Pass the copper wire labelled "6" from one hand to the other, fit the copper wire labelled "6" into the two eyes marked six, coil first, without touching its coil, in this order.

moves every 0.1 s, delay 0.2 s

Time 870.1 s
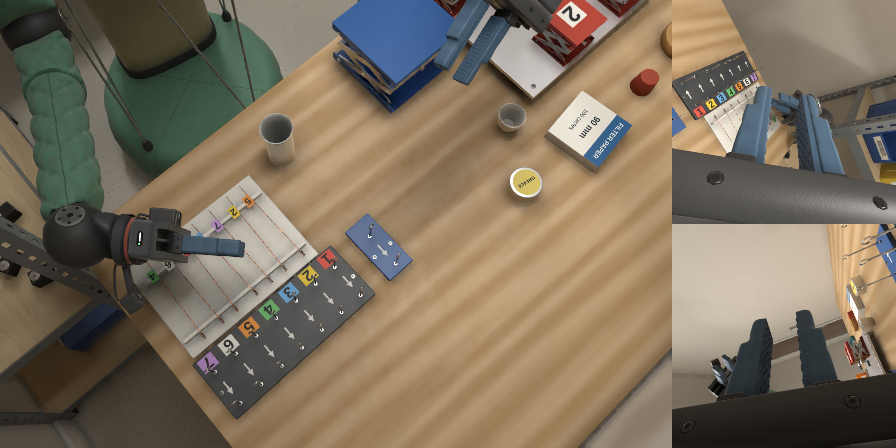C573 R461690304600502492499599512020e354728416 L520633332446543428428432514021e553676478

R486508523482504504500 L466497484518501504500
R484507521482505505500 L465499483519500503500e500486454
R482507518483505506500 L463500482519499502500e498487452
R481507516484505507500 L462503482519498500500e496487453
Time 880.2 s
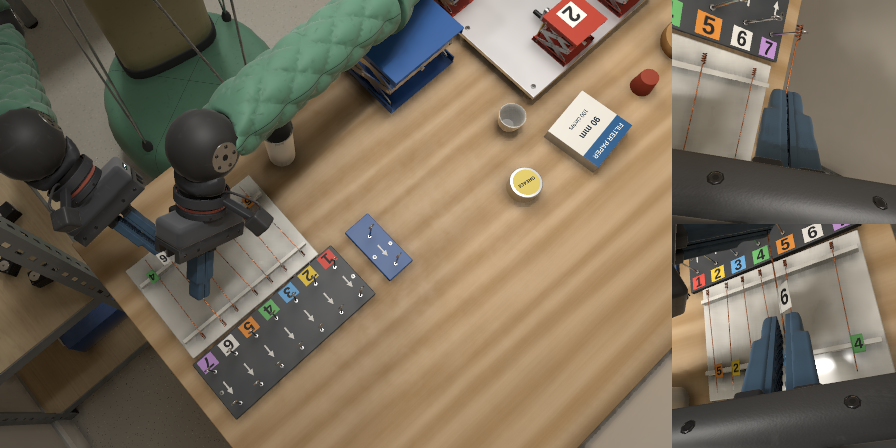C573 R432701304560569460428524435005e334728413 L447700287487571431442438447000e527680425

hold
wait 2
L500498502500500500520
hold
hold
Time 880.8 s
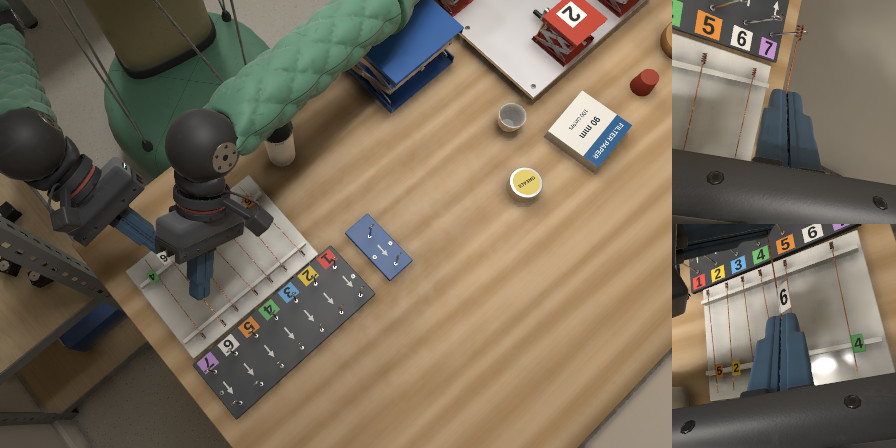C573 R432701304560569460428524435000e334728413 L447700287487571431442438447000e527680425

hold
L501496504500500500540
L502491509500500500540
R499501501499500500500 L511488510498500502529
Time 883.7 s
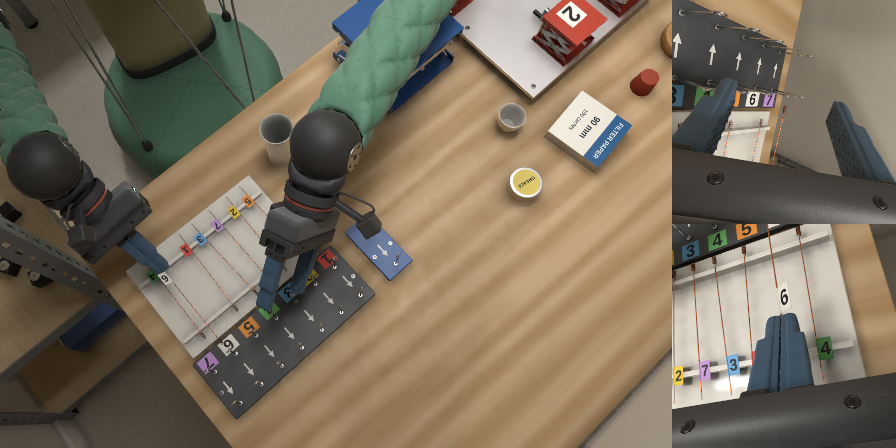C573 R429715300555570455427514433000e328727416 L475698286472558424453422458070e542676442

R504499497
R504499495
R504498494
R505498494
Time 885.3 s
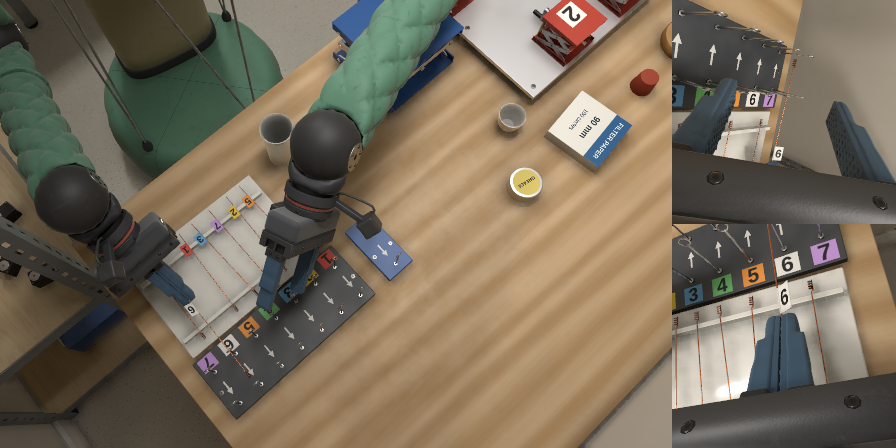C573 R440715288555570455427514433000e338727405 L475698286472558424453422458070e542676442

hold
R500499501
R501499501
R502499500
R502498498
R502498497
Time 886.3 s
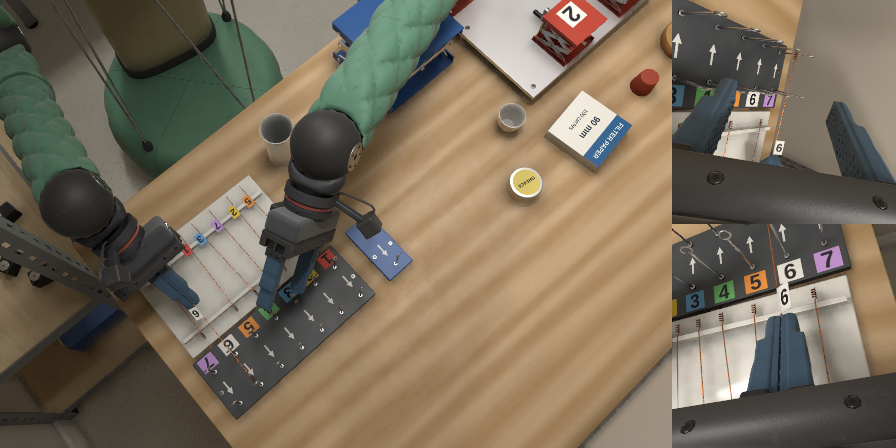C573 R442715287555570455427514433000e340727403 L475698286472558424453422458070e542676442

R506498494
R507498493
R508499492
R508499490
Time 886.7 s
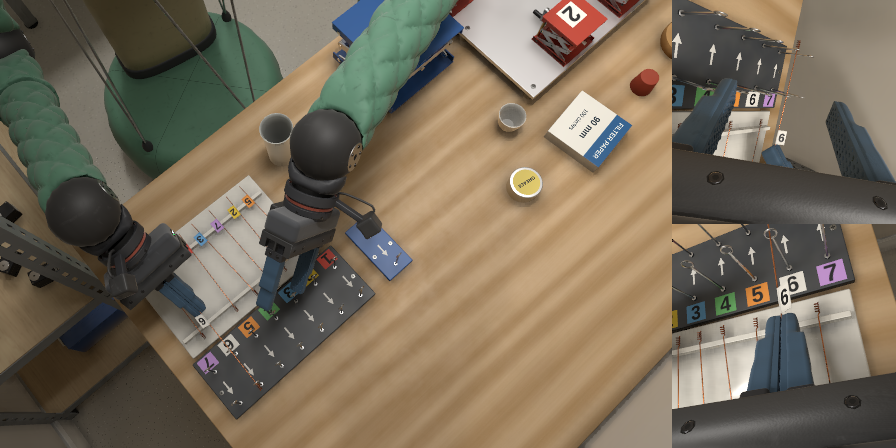C573 R445715284555570455427514433000e343726400 L475698286472558424453422458070e542676442

R509499489
R509499490
R508499491
R507498492
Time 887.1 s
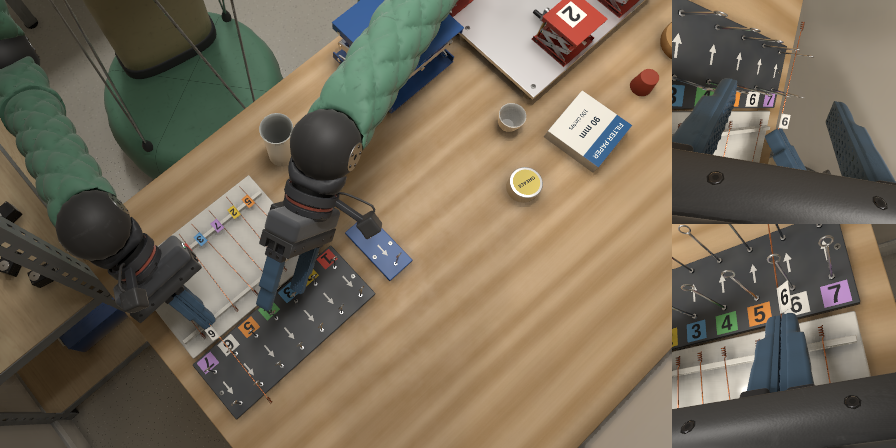C573 R448716279555571455427514433000e346725396 L475698286472558424454422458070e542676442

R505499494
R503500497
R502499498
hold
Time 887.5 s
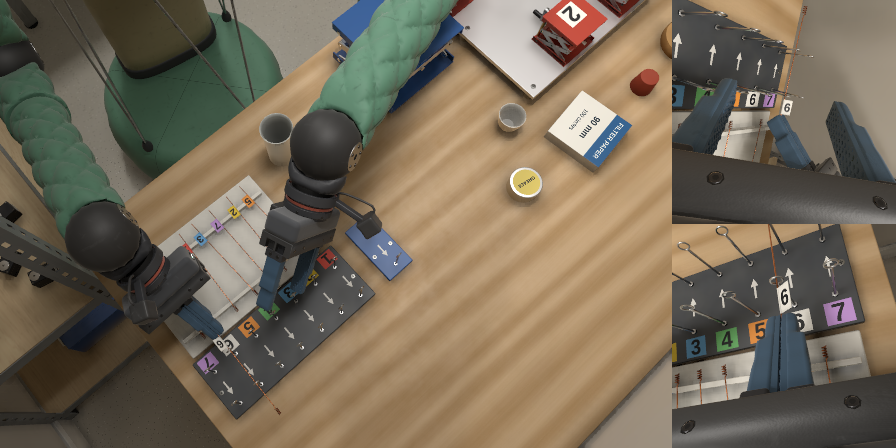C573 R451716276555570455427514433000e348724393 L475698286472558424454422458070e542676443

hold
hold
R499498501500500500518
hold
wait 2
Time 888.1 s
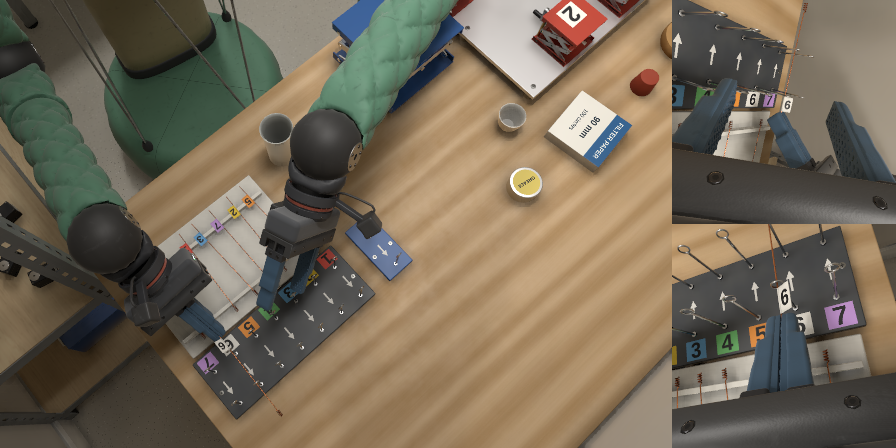C573 R451716276555570455427514433000e349724393 L475698286472558424454422458070e542676443

hold
hold
R498498501500500500532
R496496503
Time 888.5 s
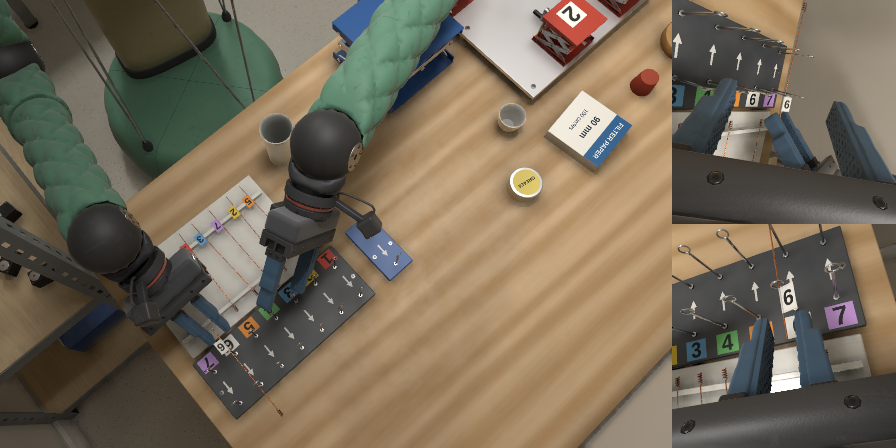C573 R451716276555570455427514433018e349724393 L475698286472558424454422458070e542676443

R492493507
R487488512e496501506
R483482515e494501506
R482476515e494501503
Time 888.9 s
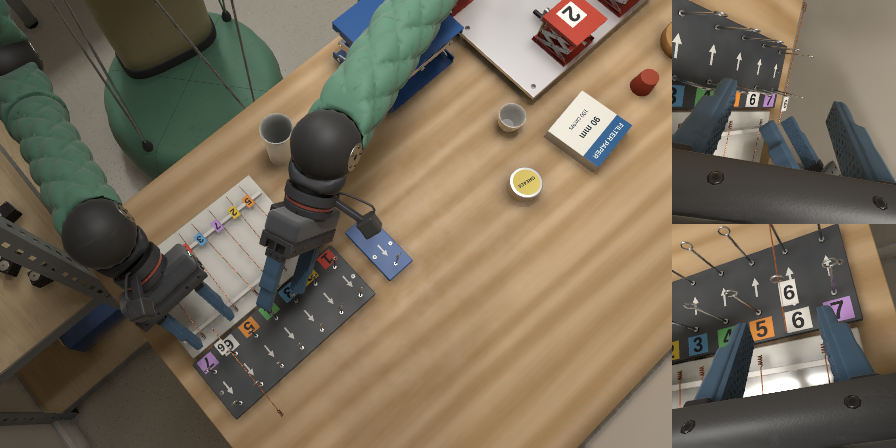C573 R448713278555571455427514433050e347725395 L475698286472558424454422458070e542676443

R483473514
R485473512
R487477510
R490483507
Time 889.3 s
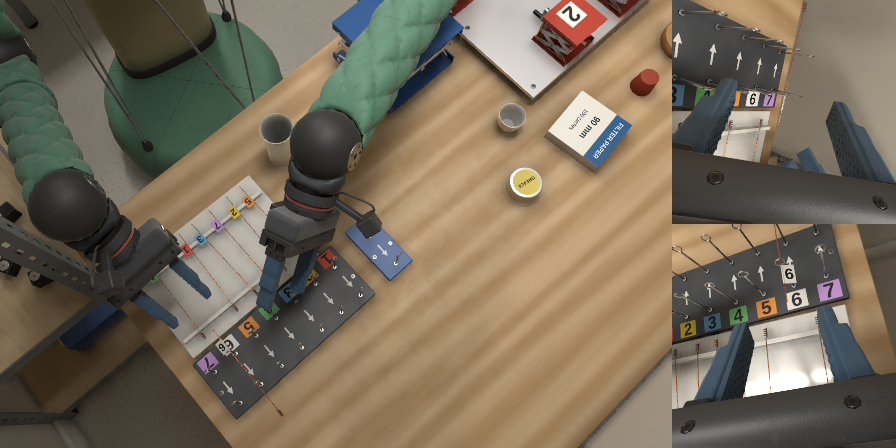C573 R442703284555570455427514433050e343725396 L475698286472558424453422458070e542676443

R494490505
hold
hold
hold
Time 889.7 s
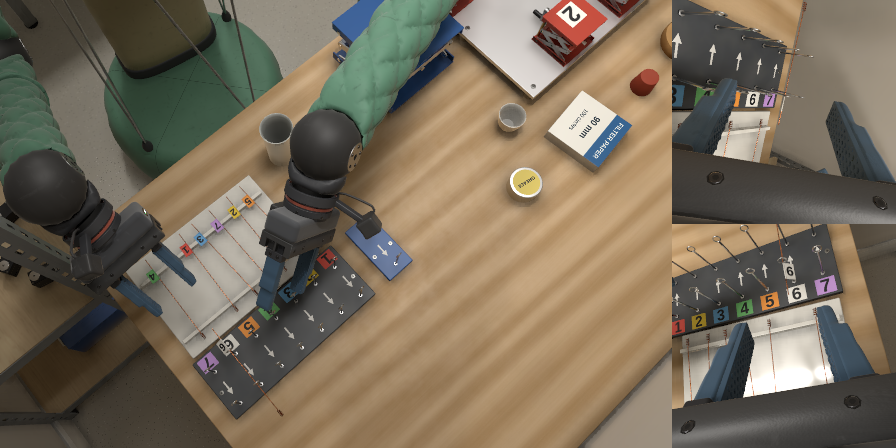C573 R439698287555571455427514433050e342725396 L475698286472558424453422458070e542676442

hold
hold
hold
hold
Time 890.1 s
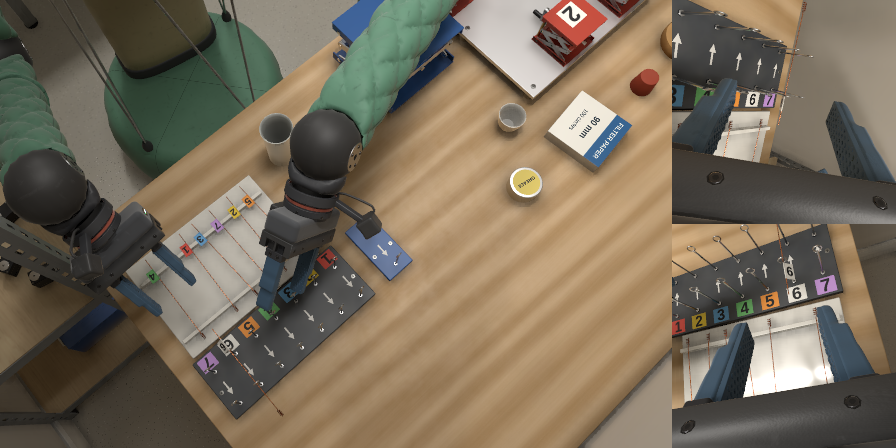C573 R439699286555571455427514433050e342725396 L475698286472558424453422458070e542676442

hold
hold
hold
hold
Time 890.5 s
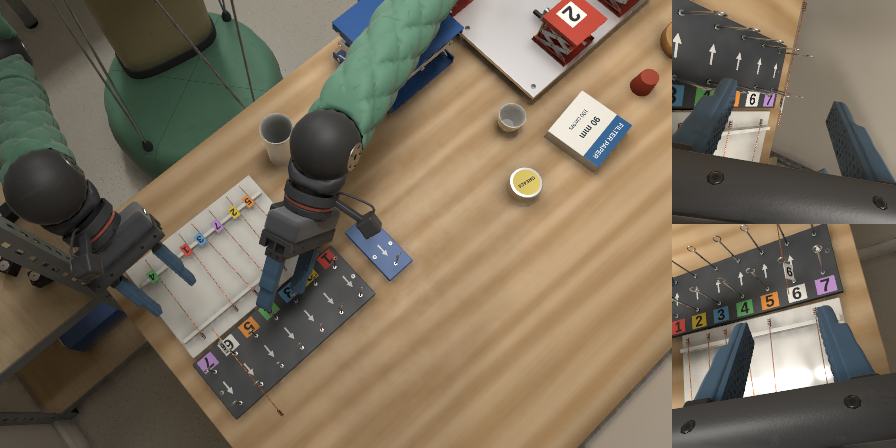C573 R439699286555571455427514433050e342725396 L475698286472558424453422458070e542676442

hold
hold
hold
hold
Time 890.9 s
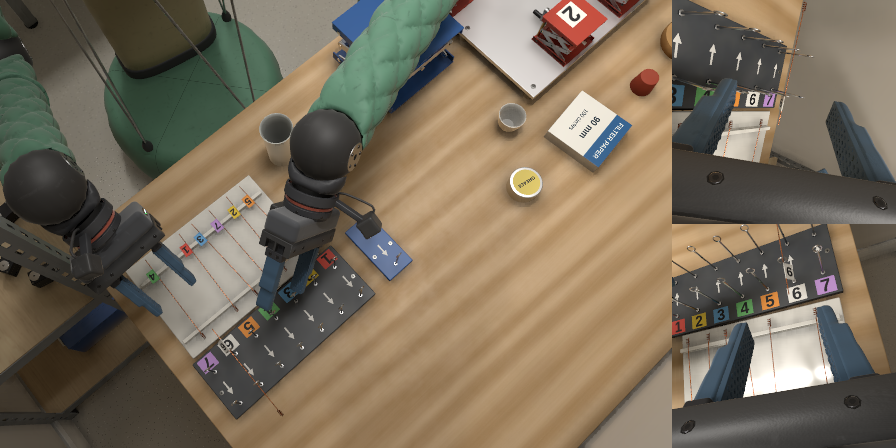C573 R439699286555571455427514433050e342725396 L475698286472558424453422458070e542676442

hold
hold
hold
hold
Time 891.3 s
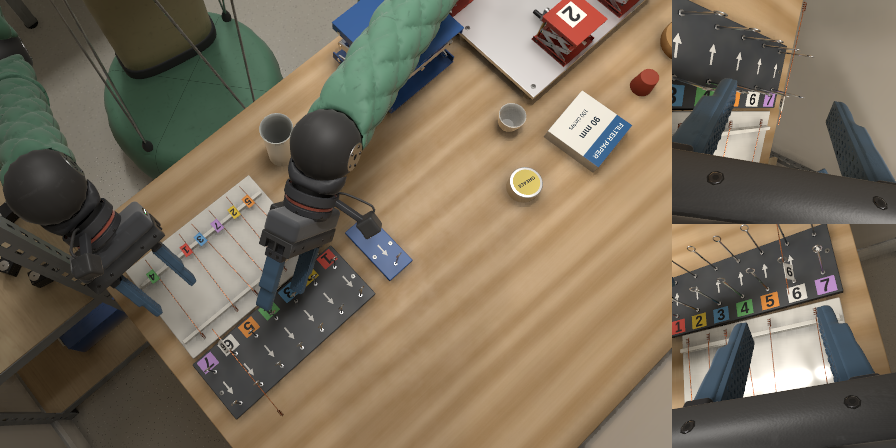C573 R439699286555571455427514433050e342725396 L475698286472558424453422458070e542676442

done
